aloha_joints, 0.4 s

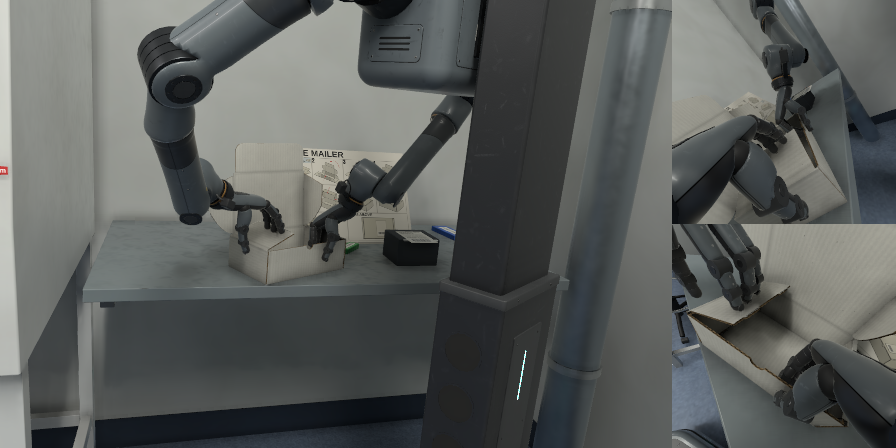R joints 38 56 -100 100 -1 -32 114, 401 -131 845, -22 24 -94, 97 5 -22, 0, tips 18 40 122, 24 54 122, 6 54 122, -13 52 120. L joints 40 42 -88 70 -20 36 56, 453 26 901, -1 -37 -93, 1 93 -37, 79, tips 17 0 124, 28 -97 125, 6 -94 124, -17 -94 121. Torso joints 871. Base. Camera -470 832 1224, 64 -74 -22, -74 -67 8
[0.706, 0.733, -1.538, 1.219, -0.347, 0.635, 0.981, 0.83, 0.017, 0.000, 0.124, 0.028, -0.097, 0.125, 0.006, -0.094, 0.124, -0.017, -0.094, 0.121, 0.656, 0.976, -1.749, 1.747, -0.018, -0.567, 1.986, 0.00, 0.018, 0.040, 0.122, 0.024, 0.054, 0.122, 0.006, 0.054, 0.122, -0.013, 0.052, 0.120, 0.871, 0.000, 0.000, 0.000]

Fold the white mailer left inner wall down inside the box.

[0.646, 0.673, -1.480, 1.118, -0.286, 0.739, 0.875, 0.47, 0.018, -0.025, 0.123, 0.027, -0.082, 0.126, 0.006, -0.085, 0.124, -0.017, -0.088, 0.121, 0.648, 0.958, -1.757, 1.720, -0.013, -0.558, 1.984, 0.00, 0.021, 0.065, 0.109, 0.023, 0.042, 0.117, 0.006, 0.050, 0.120, -0.013, 0.051, 0.120, 0.871, 0.000, 0.000, 0.000]
